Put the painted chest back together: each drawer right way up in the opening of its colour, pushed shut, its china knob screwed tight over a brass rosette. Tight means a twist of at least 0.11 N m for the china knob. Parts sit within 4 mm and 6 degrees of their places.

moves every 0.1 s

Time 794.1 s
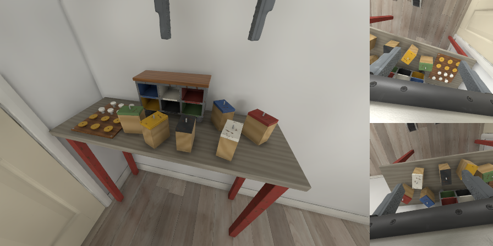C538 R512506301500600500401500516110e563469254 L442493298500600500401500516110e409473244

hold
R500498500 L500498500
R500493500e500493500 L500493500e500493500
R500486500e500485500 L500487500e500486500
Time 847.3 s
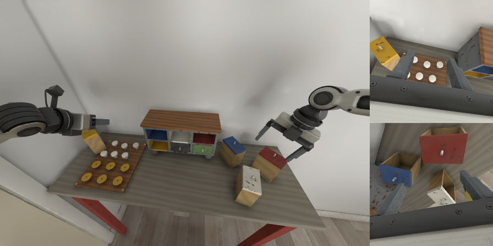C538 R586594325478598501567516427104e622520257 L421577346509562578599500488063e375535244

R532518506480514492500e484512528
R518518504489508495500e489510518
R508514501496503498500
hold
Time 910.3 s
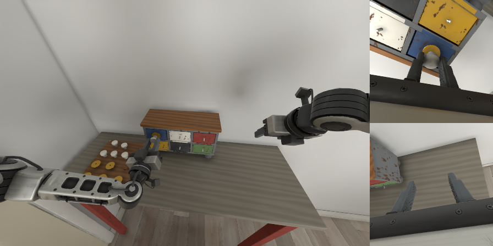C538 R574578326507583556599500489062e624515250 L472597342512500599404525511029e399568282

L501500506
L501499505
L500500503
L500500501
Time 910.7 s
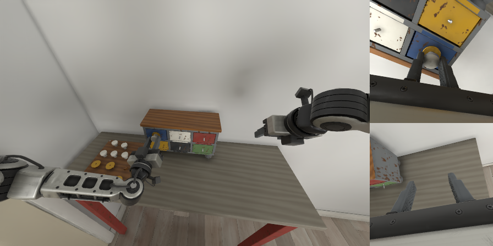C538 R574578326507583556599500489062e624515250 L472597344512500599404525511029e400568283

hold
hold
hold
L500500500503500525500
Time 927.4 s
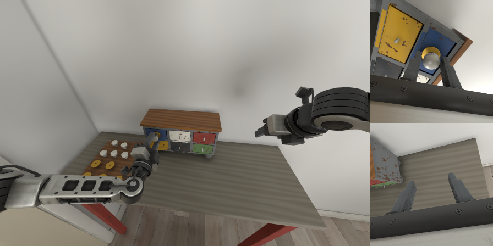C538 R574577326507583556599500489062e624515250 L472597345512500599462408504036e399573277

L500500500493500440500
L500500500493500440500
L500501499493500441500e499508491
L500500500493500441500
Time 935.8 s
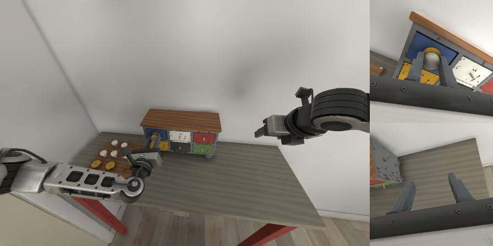C538 R574577326507583556599500489062e624515250 L472597345512499599598486488029e401565287

L500501501507499560500
L500501501507499559500e506490511
L499501501507500559500
L499501501507500560500e507487512
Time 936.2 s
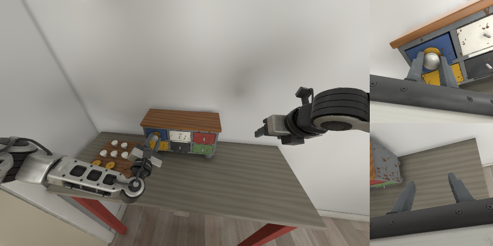C538 R574577326507582556599500489062e624515250 L472597345512499599580559491029e403561291

L499501501507499560500
L499501501506499556500
L499500501504500535500
L499500501501500513500
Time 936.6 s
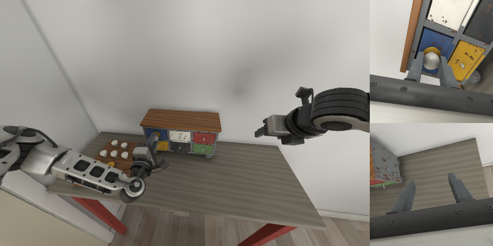C538 R574577326507583556599500489062e624515250 L472597345512500599511599499029e406556295

hold
hold
L499500501500499499510
L499500501500499499508
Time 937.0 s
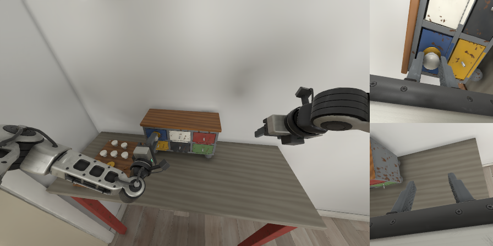C538 R574577326507583556599500489062e624515250 L472597345512500599506600499029e406556295

hold
hold
L501500500500500496500
L501500500498500477500e498504497
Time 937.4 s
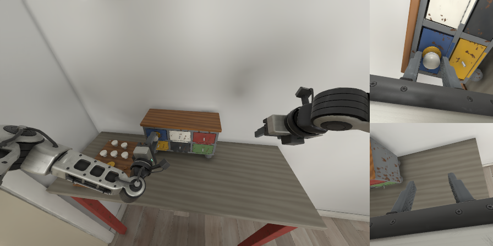C538 R574577326507583556599500489062e624515250 L472597345511500599508600499037e406556295

L500500500495501456500
L499500500493500446500
L500500499493500444500e493510490
L501500499494500444500
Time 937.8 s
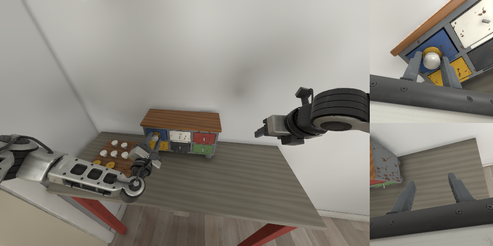C538 R574577326507583556599500489062e624515250 L472597345512500599572569491037e404560291

L500500500494500444500
L499500500494500444500e495509490
L500500500494500444500
L501500500493500445500
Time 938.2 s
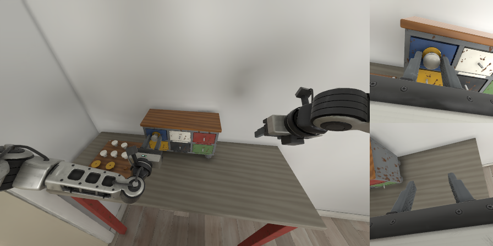C538 R574577326507583556599500489062e624515250 L472597345512500599599503488037e402565287

L500501500493500445500
L499500500494500444500e496507492
L500500500494500444500
L501499500493500444500
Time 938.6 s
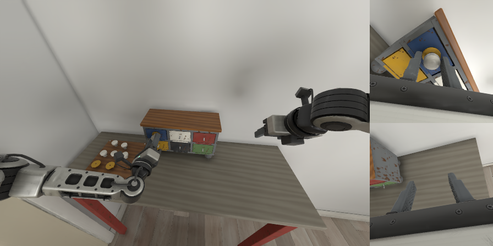C538 R574577326507583556599500489062e624515250 L472597345512500599561422492037e400569283

L500500500493500444500e498508492
L500500500494500444500
L500500500494500448487
L500500500496500467500
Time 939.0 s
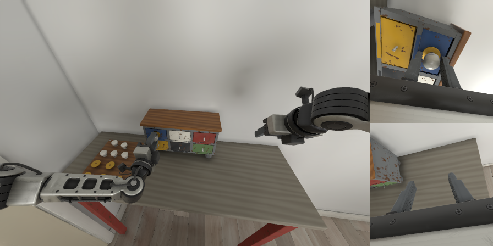C538 R574577326507583556599500489062e624515250 L472597345512500599485401502029e399572279

hold
hold
L500500500500500504500
L500500500503500523500e501494506
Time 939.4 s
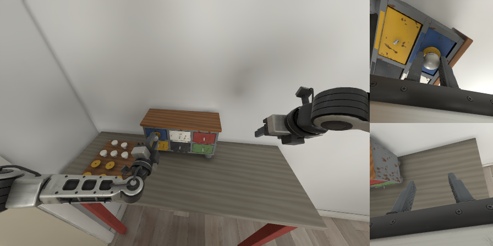C538 R574577326507583556599500489062e624515250 L472597345512500599477403503029e399573278

L500500500505500544500
L500500500506500554500
L500500500507500555500e502492509
L500500500507500556500
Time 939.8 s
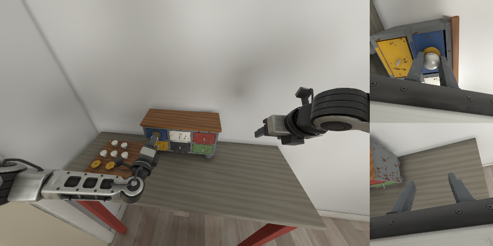C538 R574577326507583556599500489062e624515250 L472597345512500599547412494029e400569282

L500500500506500556500
L500500500506500556500e503490510
L500501500506500556500
L500501501507500556500
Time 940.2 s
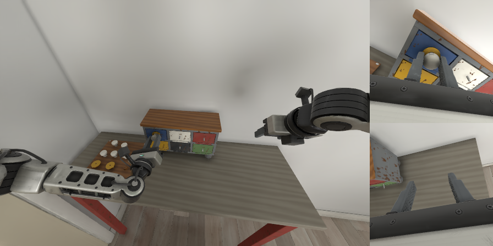C538 R574577326507583556599500489062e624515250 L472597345512500599596475488029e401566286

L499502501506500557500e505490511
L499501501506500557500
L499500501507500557500
L499500501507500558500e507489511
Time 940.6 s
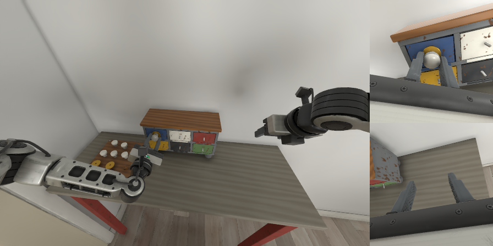C538 R574577326507583556599500489062e624515250 L472597345512500599584554490030e403561290

L500500501507500558500
L501500501507500557500
L501500501506500554500e509489511
L501500500504500535500
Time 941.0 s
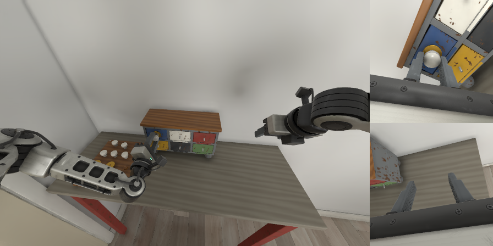C538 R574577326507582556599500489062e624515250 L472597345511500599527596497029e406557295

L501501500
L501501500500500504500
hold
hold
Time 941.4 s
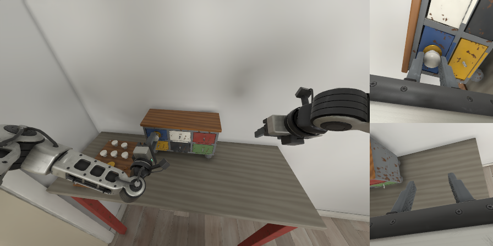C538 R574577326507583556599500489062e624515250 L472597345511500599507600500029e407556295

L501502500500501501515
hold
hold
L501499500
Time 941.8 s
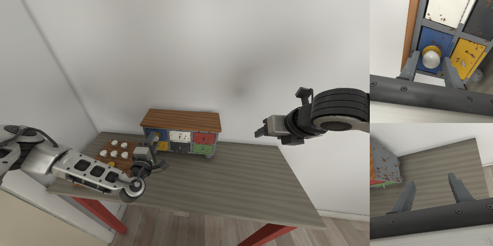C538 R574577326507583556599500489062e624515250 L472597345512500599506600500044e406556295

hold
hold
hold
L499500492
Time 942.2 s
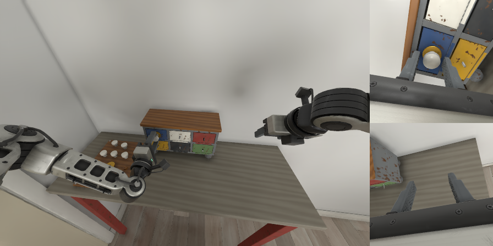C538 R574577326507583556599500489062e624515250 L472597345512500599506600500044e406556295

L497501483499500499500
L494504474495500497500
L490506471491499493500e483506483
L485512478484498486500
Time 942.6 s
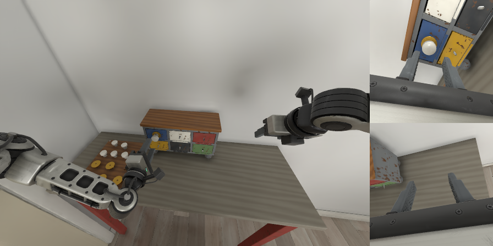C538 R574577326507583556599500489062e624515250 L470599336512506599511599492044e402558291

L481518489477497480500
L480520496473495477500
L480519498472493478500
L480517497472491479500
